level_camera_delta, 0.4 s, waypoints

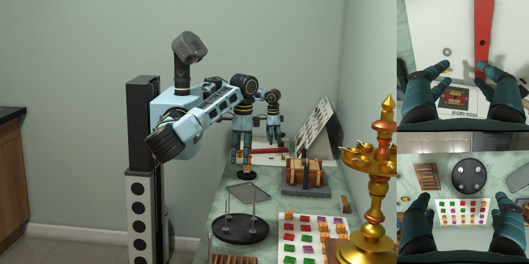R 138 481 1360, 0 100 0, 19 0 98, 112, tips 19 -66 131, 19 66 131, -19 66 131, -19 -66 131. L 373 685 2137, 6 100 0, -2 0 100, 46, tips 18 31 131, 19 -31 131, -19 -30 131, -19 31 131. Base. Camera 776, 0 29 96, 100 0 0

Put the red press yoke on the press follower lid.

R500500500r500500500 L464518536500491505501t500500500i500500500m500500500r500500501 B500500500
